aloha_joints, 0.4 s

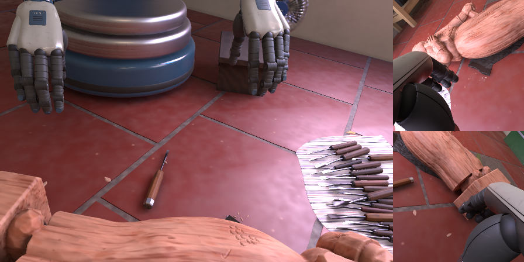R joints 2 30 -39 102 -3 -57 50, 572 -187 210, 0 0 -100, 100 0 0, 136, tips 21 -15 175, 30 148 177, 6 149 178, -18 150 173, -40 147 146. L joints -2 14 -8 103 7 -62 12, 642 269 280, 0 0 -100, -100 0 0, 136, tips 21 15 175, 30 -148 177, 6 -149 178, -18 -150 173, -40 -147 146. Torso joints 53. Camera 1297 -60 592, -77 26 -58, 25 96 10
[-0.032, 0.250, -0.141, 1.796, 0.115, -1.088, 0.214, 1.00, 0.021, 0.015, 0.175, 0.030, -0.148, 0.177, 0.006, -0.149, 0.178, -0.018, -0.150, 0.173, -0.040, -0.147, 0.146, 0.031, 0.528, -0.684, 1.777, -0.056, -0.990, 0.866, 1.00, 0.021, -0.015, 0.175, 0.030, 0.148, 0.177, 0.006, 0.149, 0.178, -0.018, 0.150, 0.173, -0.040, 0.147, 0.146, 0.053]

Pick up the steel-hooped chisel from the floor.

[-0.031, 0.250, -0.140, 1.800, 0.116, -1.093, 0.214, 1.00, 0.021, 0.015, 0.175, 0.030, -0.148, 0.177, 0.006, -0.149, 0.178, -0.018, -0.150, 0.173, -0.040, -0.147, 0.146, 0.031, 0.528, -0.683, 1.781, -0.054, -0.993, 0.864, 1.00, 0.021, -0.015, 0.175, 0.030, 0.148, 0.177, 0.006, 0.149, 0.178, -0.018, 0.150, 0.173, -0.040, 0.147, 0.146, 0.023]
